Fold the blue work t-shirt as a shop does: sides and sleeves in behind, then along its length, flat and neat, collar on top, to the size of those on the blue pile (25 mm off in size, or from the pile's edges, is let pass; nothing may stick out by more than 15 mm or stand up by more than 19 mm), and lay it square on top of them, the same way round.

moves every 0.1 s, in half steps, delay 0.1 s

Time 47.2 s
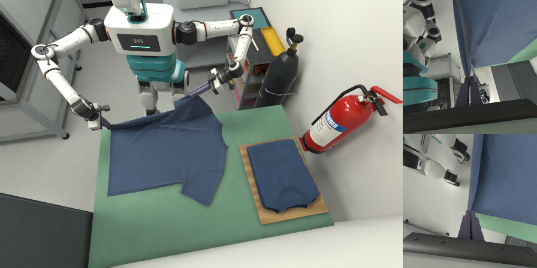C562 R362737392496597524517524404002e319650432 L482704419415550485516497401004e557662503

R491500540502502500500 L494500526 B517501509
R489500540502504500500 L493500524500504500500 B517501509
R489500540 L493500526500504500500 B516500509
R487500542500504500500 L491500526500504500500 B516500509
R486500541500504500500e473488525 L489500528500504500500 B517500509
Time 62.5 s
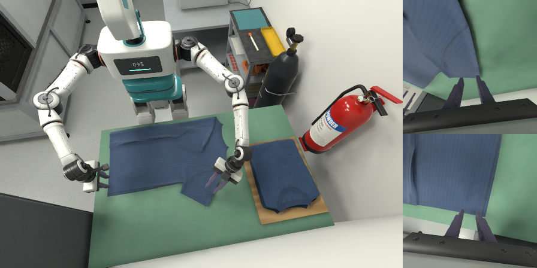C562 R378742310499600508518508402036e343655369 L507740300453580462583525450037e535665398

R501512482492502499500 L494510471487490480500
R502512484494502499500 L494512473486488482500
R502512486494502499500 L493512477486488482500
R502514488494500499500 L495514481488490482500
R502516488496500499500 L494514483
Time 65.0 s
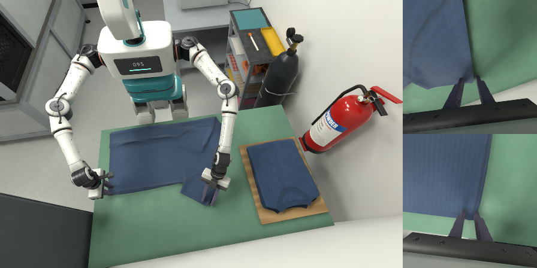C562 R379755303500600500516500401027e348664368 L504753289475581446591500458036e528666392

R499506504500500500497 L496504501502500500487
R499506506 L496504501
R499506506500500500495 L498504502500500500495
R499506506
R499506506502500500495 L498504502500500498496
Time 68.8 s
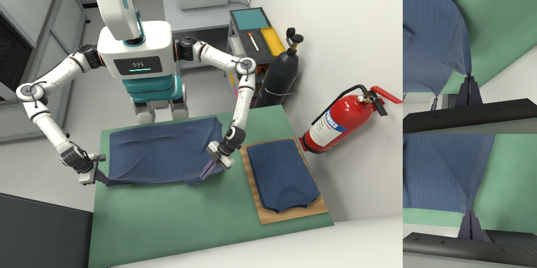C562 R376740313506599490516489402002e328650375 L498721312448573457562497421004e547655412

R496486516494500497500 L494466542498518502500
R498484516494500497500 L492466541498518502500
R497486518494500497500 L494466544496518501500
R497486518494500497500 L493468546495516503500
R495486518495500495500 L493470548497516504500
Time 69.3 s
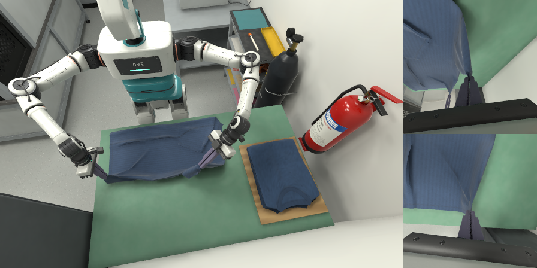C562 R375736317509598484515483403002e321647379 L496712324440571463548495413004e552654421

R495488520495500495500 L493472549498518502500
R495490520496500497500 L491476549498518502500
R497492520496500497500 L491480547496518501500
R497494518494500497500 L493486548495518503500
R497496518495500495500 L493492549496518501500
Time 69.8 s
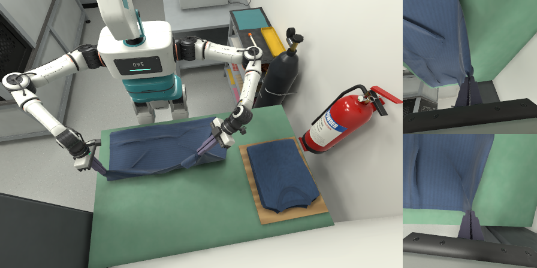C562 R374733322512597480515478404002e314646385 L494705337434569470534492406004e556654429

R497500520495500495500 L491500549490518499500
R497502520494500497500 L491504549484518496500
R497504520492500497500 L493510549483516493500
R497504522492500497500 L493516551481516493500
R495506521493500495500 L492520553480518495500
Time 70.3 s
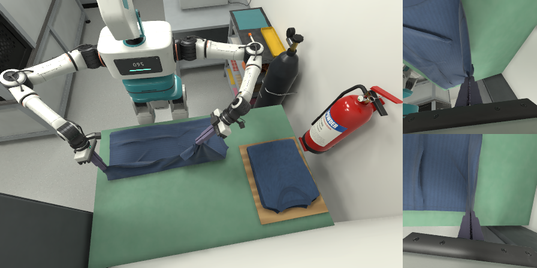C562 R374733327516595474514471405002e308646390 L492706351432568472518479404004e559656440

R497508520495500495500 L492522553480518495500
R497510520495500495500 L493526551481516493500
R497510522492500497500 L493528549481516493500
R497510522492500497500e483502522 L491528549483518493500
R497510520495500495500e485504520 L493530546483518493500
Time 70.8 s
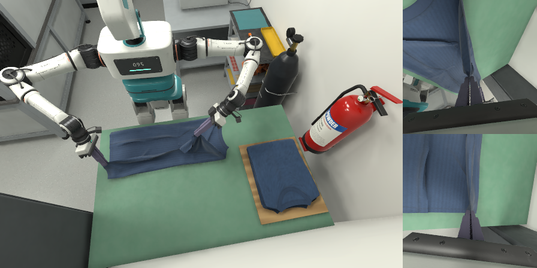C562 R373735333520592467512465407002e302649397 L490713365431566471502461408004e561660454

R498510516495500495500e483514520 L494530542481518493500
R497512518494500497500e483522520 L494528540481516493500
R498510516494500497500e480522523 L495528536483516493500
R496510516494500497500 L495528534482514495500
R496512514494500497500 L493528531482514495500
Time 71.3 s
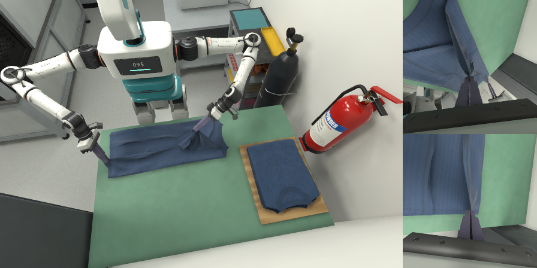C562 R372738338523590463511460409002e298653402 L488720375431565470486447416004e560662464

R498512514494500497500 L495530532483514493500
R498512514494500497500 L496530530485514494500
R498514516496500497500 L496532528485514494500
R498514514496500497500 L496532526483514493500
R500514512494500497500 L496534526483516493500e495508518
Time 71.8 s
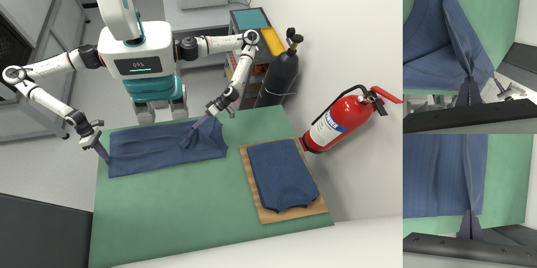C562 R371742342525587458510455411002e295656407 L486729384430564469472435430004e559662471

R498514512495500495500 L496534526484516496500
R498514512495500495500 L497534524484514496500
R498516512496500497500 L497536522483514493500
R499518510496500497500 L495538520483514493500
R501518510494500497500 L498538516485514494500e504490486
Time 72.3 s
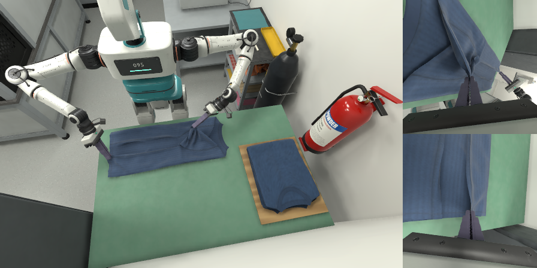C562 R371745345528585455509451413002e293659411 L485738390429563468460427444004e558663474

R499516510494500497500e494514511 L498536514485514494500e503488482
R499510506 L499524508
hold
hold
L500500500498500500500
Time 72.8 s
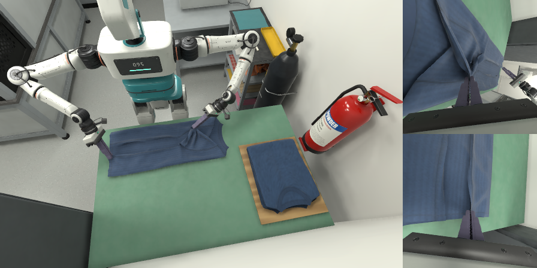C562 R371749347529583452508448415002e292662413 L485745392428562468453424455003e559662471

L500500502
hold
hold
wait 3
R499502506 L500502502502500502500
R497502510502500500500 L501504506503498505500
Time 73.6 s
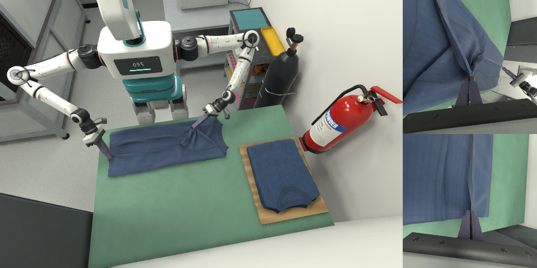C562 R371748347529583452508448415002e292662413 L485745393429562468453423456003e559662472

R494504511 L501506508505496505500
R496504512 L501506508505494505500e503494496
R496504512502500500500 L501506508505496507500e501494496
R496504512 L501506506505496507500
R496504512502498498500 L501506506505496505500
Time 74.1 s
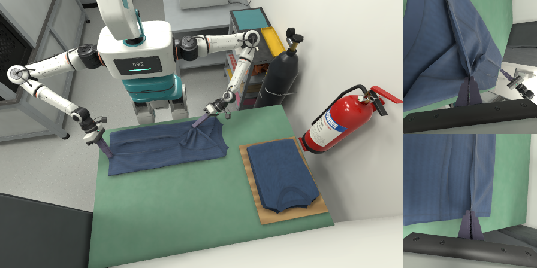C562 R370749350529584453508449414002e291662415 L485746395427560468459423451003e559661471

R496502512 L503506508505496505500
R496502512502500500500 L503506508505496505500
R496504512 L501506508503496505500
R496504512502500500500 L501506508503496505500
R497504510 L501506506505496505500
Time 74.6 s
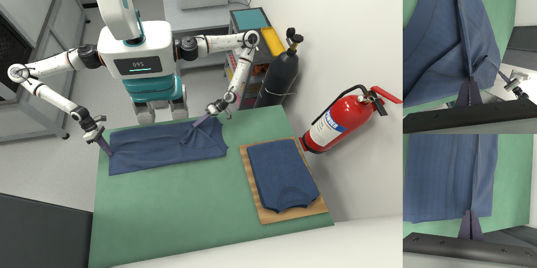C562 R369750353529584455508451413002e290662417 L485748397425558468465424446003e559661472

R497502506502500500500 L499504504503498505500
L500502502
hold
hold
hold
hold
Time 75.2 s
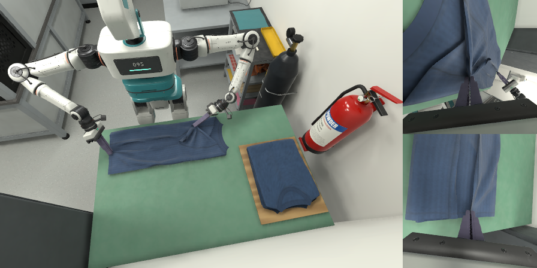C562 R368751354529585456508452413002e290662418 L486749398424556468468424444003e559662472

hold
hold
R500500500500500500518 L500500500500500500516
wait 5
R499500504 L504500503
R497498508504498501500 L509498509
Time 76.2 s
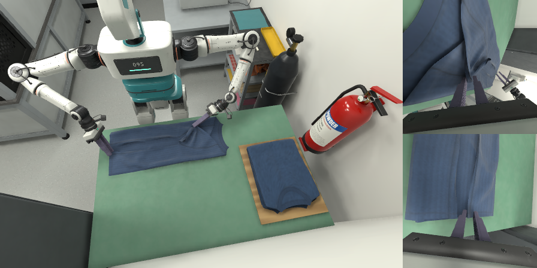C562 R368751354529585456508452413020e290662418 L486749398424556468468424444019e559662472

R495496509508498501500 L512496512e500492514
R495496509508500501500 L512494512e498492514
R494496511508500501500 L511494510
R494492511508500501500 L511492510
R494490511508500503506 L511490508500500500506
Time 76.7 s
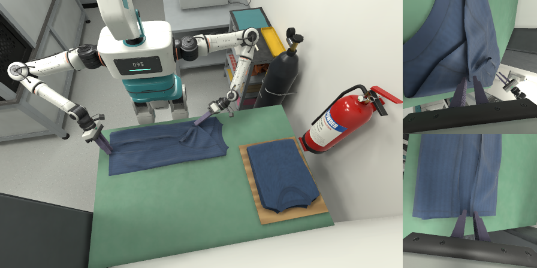C562 R367750357529588461509457410020e289662420 L488748400424556468468424444019e558660475

R496490512506498503500 L510488503
R497486510509498505509 L510486501500500500509
R497482510513500508500 L510480501
R497476510516500512504 L508474501500500500503
R494468511516500514500 L508466499
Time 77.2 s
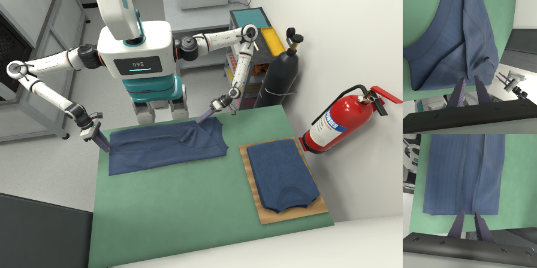C562 R366746359525592469512465407029e289660419 L491744401424556467468424444028e557659480

R494460511516500514504 L506460499
R494456511518500513500 L507456497
R497464508515500510500 L505464497
R499482504 L502482498
L500496500500500500503
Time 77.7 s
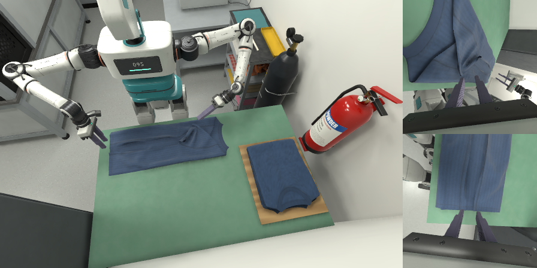C562 R364736362514598484515482403037e292656412 L493734401424556467468424444032e554656486

hold
hold
hold
hold
hold
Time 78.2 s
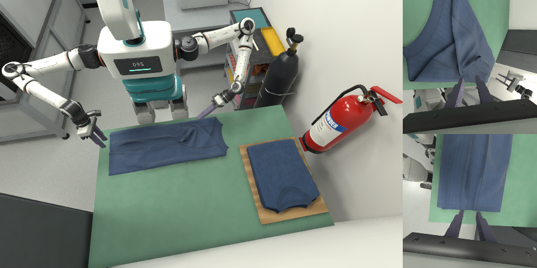C562 R365736362513598484515482403037e292655412 L493733401424556467468424444035e554655486

hold
L503500480507498491490
L504502460515496482500
L501502454520496477500
L500502456520496477500
R500500500 L500504458518496476500
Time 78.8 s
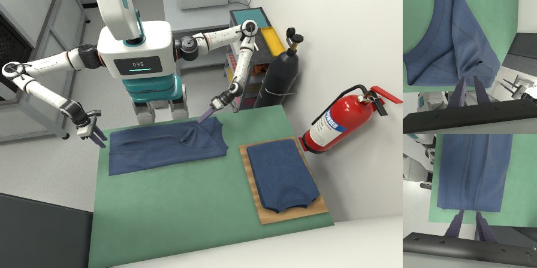C562 R364736362513598484515482403037e292655412 L494734394432567472461433437025e557655479

L500504460517494478500
L498506461517494478500
L495506463518494476500
L495506465518494476500
L494508469518496476500
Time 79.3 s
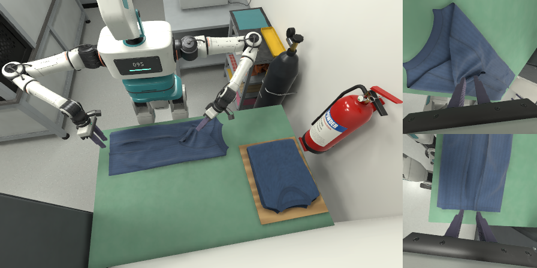C562 R365736362513598484515482403037e292655412 L493735384449584483451455425025e560660460

L492508473518496476500
L492508475518494476500
L491510478518494476500
L488510482518496476500e478506414
L488512486518496476500
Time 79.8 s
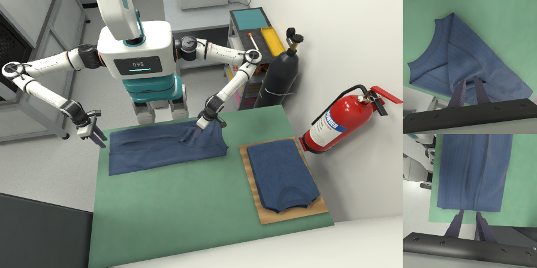C562 R364736362513598484515482403037e292655412 L491737376470595496447480417025e558667437

L488512488515496478500
L485518492510498487500
L483526493
L481534493
L477536495
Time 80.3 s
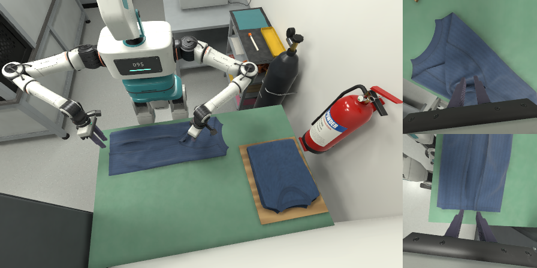C562 R364736362513598484515482403037e292656412 L487742373484598507448497415025e552669420

L477530495
L477524495
L478514499
L479506503
L478502509
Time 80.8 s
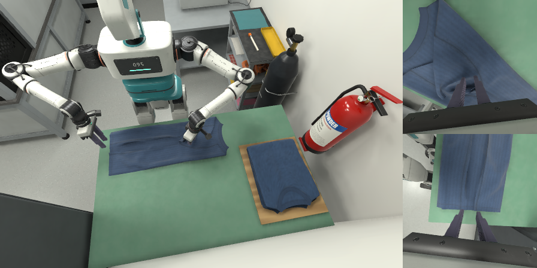C562 R364736362513598484515482403037e292656412 L481749372484598507448497415025e548672416

L480502513
L480502515
L479500517
L477500517
L477502517
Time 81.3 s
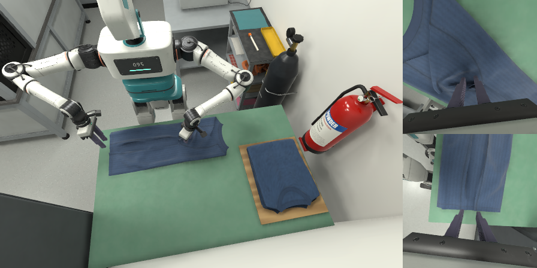C562 R364736362513598484515482403037e292656412 L475749375484598506448497415025e547673414

L477502517
L480502515
L480502513
L478502513
L478502515
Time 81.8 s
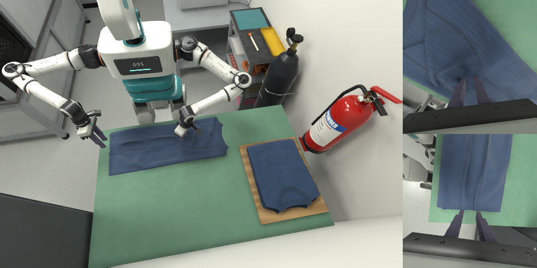C562 R364736362513598484515482403037e292656412 L469750379484598506448497415025e545675412

L478502515
L478502515
L476502515
L475504517
L475504521
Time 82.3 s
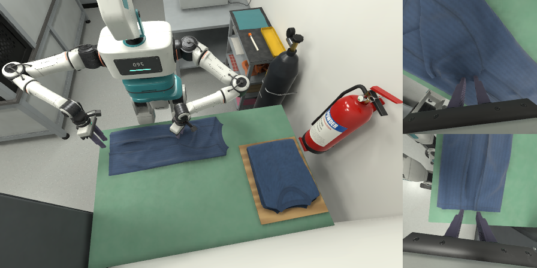C562 R364736362513598484515482403037e292656412 L463750383484598506447497415025e543677409

L475502521
L473502518
L474502514
L475500508500502500500e482500481
L477494503498508498500
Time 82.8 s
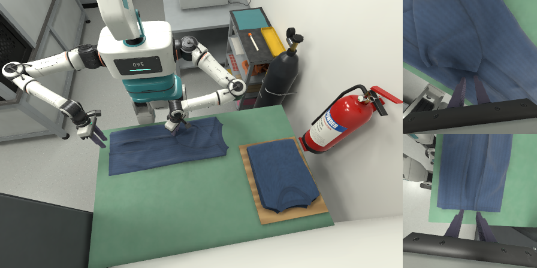C562 R364736362513598484515482403037e292656412 L456751388484598506448497415025e539679405

L478486497495516495500
L479474495495522493500
L479462495495522493500
L481454491495520495500
L483452491495520495500
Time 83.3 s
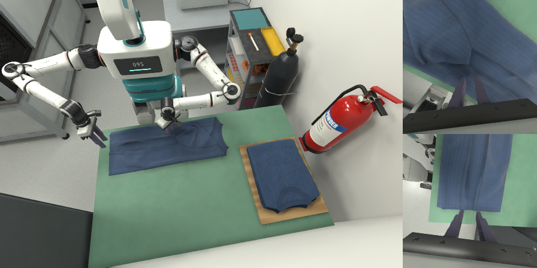C562 R364736362513598484515482403037e292655412 L450746388489599505435496424025e531676397

L489468494
L496490497500504498500
hold
L500500500
B500500499
